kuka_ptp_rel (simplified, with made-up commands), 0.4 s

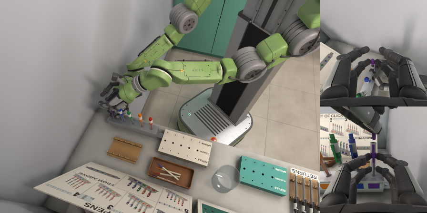R joints 8 3 29 29 133 -59 -23, 662 -108 84, 82 58 -1, 58 -82 1, 7, tips 18 -11 146, 18 12 146, -18 11 146, -18 -11 146. L joints -25 4 37 62 23 -54 91, 667 -112 178, 70 -45 -55, -57 -82 -5, 21, tips 18 19 147, 18 -17 147, -18 -14 150, -18 10 149. Torso joints 753. Base. Camera 745 354 833, -29 -42 -86, -80 59 -2

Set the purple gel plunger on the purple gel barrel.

R: GRIP(0.0)
L: PTP_REL {A1 0.05, A2 0.02, A3 -0.97, A4 -0.51, A5 -0.22, A6 1.70, A7 -0.88}
